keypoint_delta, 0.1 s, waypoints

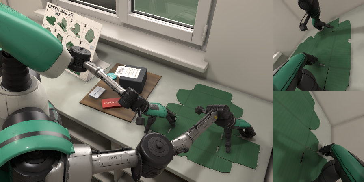R 409 823 633, 26 91 -33, 76 2 65, 96, tips 15 -12 123, 21 106 124, 4 106 125, -13 107 122, -28 104 102. L 107 819 701, 13 99 3, -97 13 -22, 96, tips 15 13 123, 21 -106 124, 4 -106 125, -13 -107 122, -28 -104 102. Base. Camera 1618, 1 66 75, 100 -1 0

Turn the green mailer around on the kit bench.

R493501497498500499497502499t500500500i502500500 L508500502501501500500501500t500499500 B500500500
